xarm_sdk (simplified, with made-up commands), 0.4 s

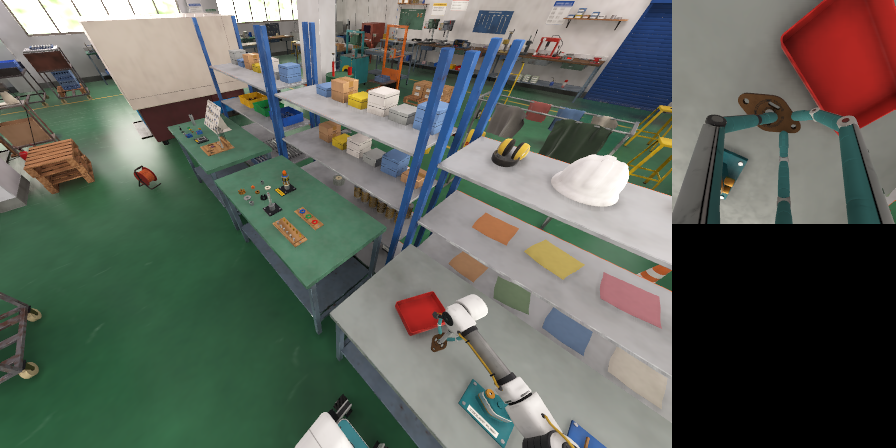R 607 -35 938, 0 0 -100, 100 -7 0, 27, tips 0 -18 197, 18 10 198, -18 10 198. Base. Camera 38 50 1987, 50 50 -71, 71 -71 -1
arm.set_servo_cartesian([607.4, -35.0, 938.2, -180.0, 0.1, 86.2])
arm.set_gripper_position(130)
arm.move_thumb(0.0, -18.2, 196.7)
arm.move_index(17.6, 9.6, 198.1)
arm.move_middle(-18.4, 10.1, 198.1)
base.move(0.0, 0.0, 0.0)

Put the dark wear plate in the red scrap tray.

arm.set_servo_cartesian([658.3, 64.5, 946.7, -179.9, 0.0, 86.3])
arm.set_gripper_position(200)
arm.move_thumb(0.0, 16.8, 181.7)
arm.move_index(-27.5, -16.3, 172.1)
arm.move_middle(27.6, -15.9, 172.1)
base.move(0.0, -0.2, 0.0)
